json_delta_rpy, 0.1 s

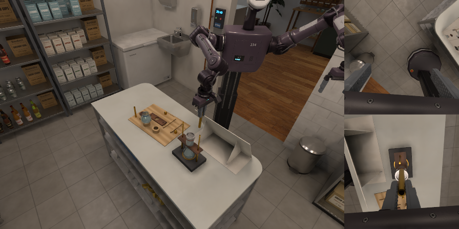R 631 -280 441, 0 -1 -100, 71 -71 1, 13. L 482 396 534, 0 0 -100, 0 -100 0, 110. Base. Camera 1409 -355 1087, -76 -8 -65, -10 99 0

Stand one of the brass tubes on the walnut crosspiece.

{"right": {"position": {"x": 0.7, "y": 1.6, "z": -13.7}, "grip": 0.00}, "left": {"position": {"x": 0.0, "y": -0.4, "z": 0.1}}}
